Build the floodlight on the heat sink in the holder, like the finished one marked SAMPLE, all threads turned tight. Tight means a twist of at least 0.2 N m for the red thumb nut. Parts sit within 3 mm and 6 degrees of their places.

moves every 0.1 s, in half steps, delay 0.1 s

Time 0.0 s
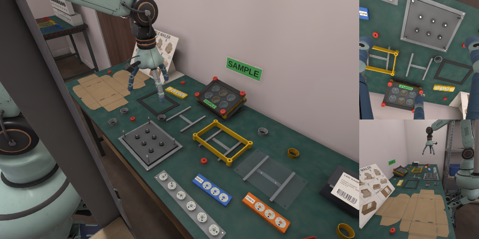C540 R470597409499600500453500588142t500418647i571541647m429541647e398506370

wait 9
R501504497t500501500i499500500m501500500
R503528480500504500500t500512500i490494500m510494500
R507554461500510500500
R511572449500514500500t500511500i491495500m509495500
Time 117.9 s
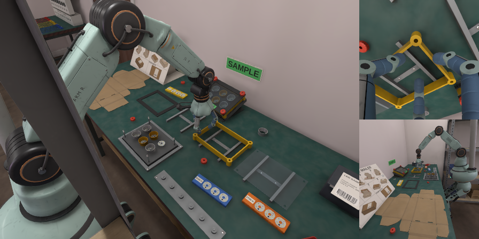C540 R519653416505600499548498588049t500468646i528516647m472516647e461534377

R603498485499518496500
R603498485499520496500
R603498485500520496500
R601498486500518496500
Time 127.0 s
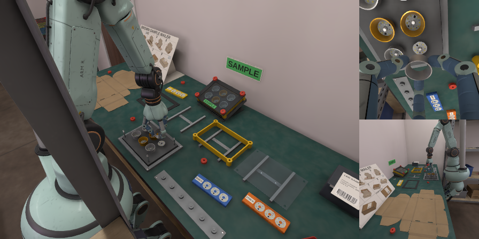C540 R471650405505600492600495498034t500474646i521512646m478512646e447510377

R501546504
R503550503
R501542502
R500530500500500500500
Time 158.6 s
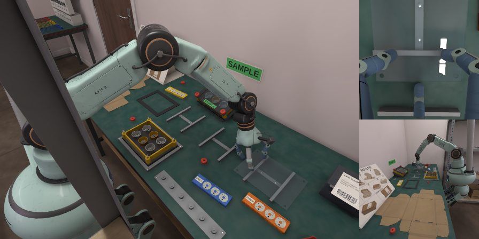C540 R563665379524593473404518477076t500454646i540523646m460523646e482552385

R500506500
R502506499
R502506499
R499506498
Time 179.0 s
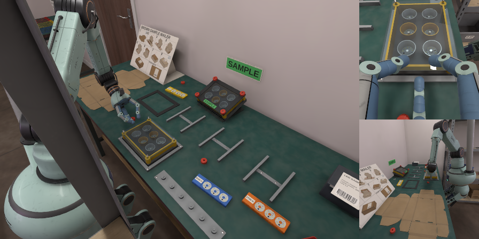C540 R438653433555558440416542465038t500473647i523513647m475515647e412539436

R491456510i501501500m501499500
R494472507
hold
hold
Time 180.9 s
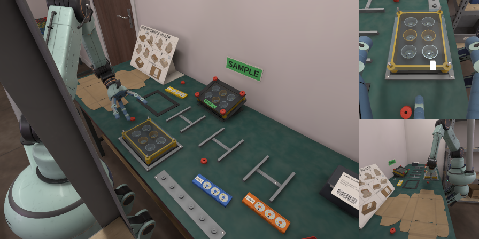C540 R436645435555558440416542465142t500418646i570541647m430541647e411533431

Rt500510499i490494499m509495499
Rt500506500i490494500m509495500
Rt500505500i490494500m510494500
Rt500505500i489494500m510494500
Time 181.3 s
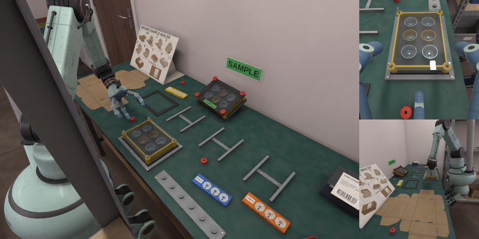C540 R436645435555558440416542465116t500433646i556533646m443533647e411533431

Rt500506500i490494500m510494500
Rt500507500i490494500m510494500
Rt500508500i489494498m510494500
Rt500509500i490494495m510494496
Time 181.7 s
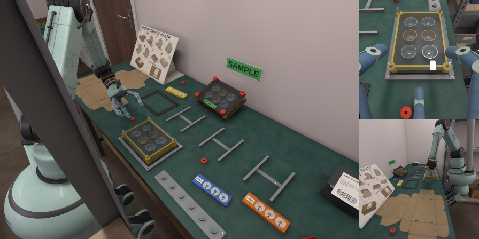C540 R436645435555558440416542465090t500441647i543525647m456526647e411533431

Rt500509500i490494491m510494492
Rt500509500i489493488m510494489
Rt500510497i490494490m511494489
Rt500512492i496498494m504498494
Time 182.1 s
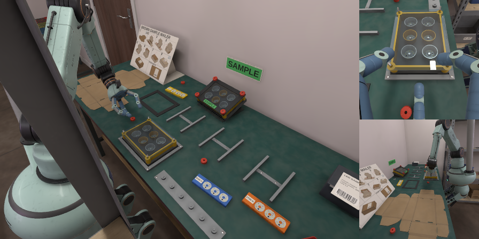C540 R436645435555558440416542465066t500451647i531518638m467519640e411533431

Rt500512490i497499498m503498496
Rt500513489m503498499
Rt500510495i497498499m502499499
Rt500506500i489493495m510494495
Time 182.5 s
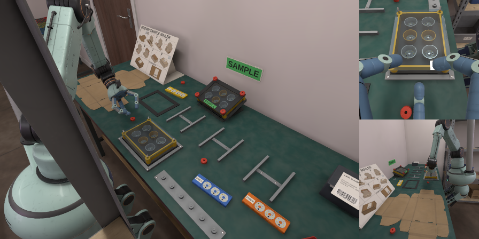C540 R436645435555558440416542465047t500466637i526515632m473515633e411533431

Rt500497502i500499500m501500500
Rt500499497i502501501
Rt500500496
Rt500501498i499500500m502499499
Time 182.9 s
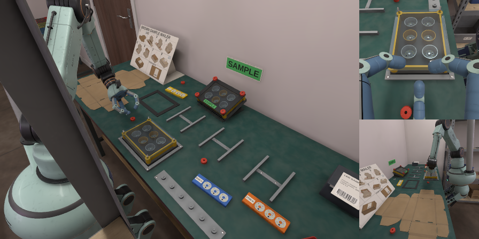C540 R436645435555558440416542465039t500469636i522512631m477513632e411533431

Rt500506498i490495495m510494494
Rt500499500i498499499m502498499
Rt500501500i503502502m496502502
hold
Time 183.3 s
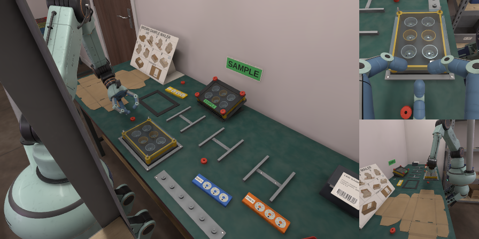C540 R436645435555558440416542465030t500473632i518511629m482510629e411533431

B499500500
B492501500
Ri501500500 B480503500
B466505500
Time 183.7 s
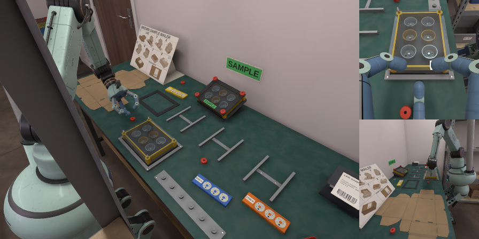C540 R435646434555558440416542465040t500472633i524514633m475514633e410533431

R495498498 B454507501
B445508501
B441509500
B441509500
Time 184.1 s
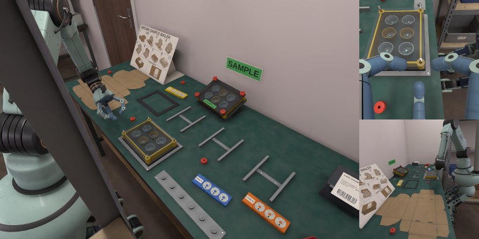C540 R419645424555558440416542465041t500472633i525514633m475514633e394533421

B446508500
B453506501
B464505501
B477503500
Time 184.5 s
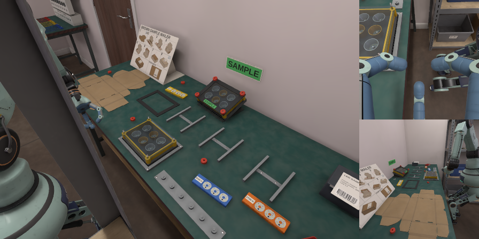C540 R398645411555558440417543465041t500472633i525514633m475514633e374533407

B491502500
hold
hold
hold
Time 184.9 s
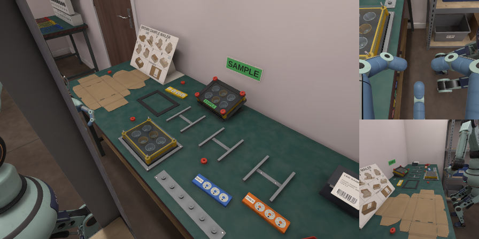C540 R393645408555558440417542465041t500472633i525514633m475514633e368533404

hold
hold
hold
R521476516516518509500
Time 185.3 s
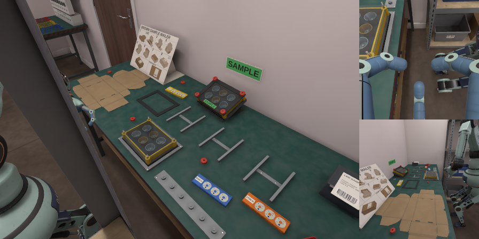C540 R394645408555558440417542465041t500472633i525514633m475514633e369533404

R544458531532536518500
R564468545538546522500
R575490557538548522500
R580508566537542518500
